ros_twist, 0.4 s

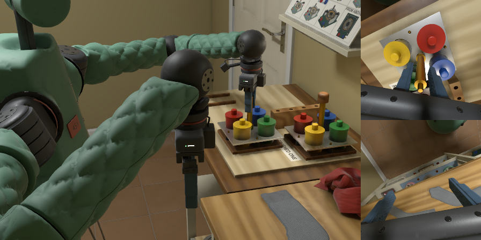R 447 -425 1124, 0 0 -100, 0 100 0, 110. L 659 257 974, 0 0 -100, 41 91 0, 30. Base. Camera 436 -1180 1603, 0 91 -42, 100 -1 -4

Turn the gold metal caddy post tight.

right_twist: {linear: {x: 0.000, y: 0.000, z: 0.000}, angular: {x: 0.00, y: 0.00, z: 0.00}}
right_gripper: {position: 0.110}
left_twist: {linear: {x: 0.002, y: 0.000, z: -0.003}, angular: {x: 0.00, y: 0.00, z: -0.24}}
left_gripper: {position: 0.030}
cmd_vel: {linear: {x: 0.000, y: 0.000}, angular: {z: 0.000}}
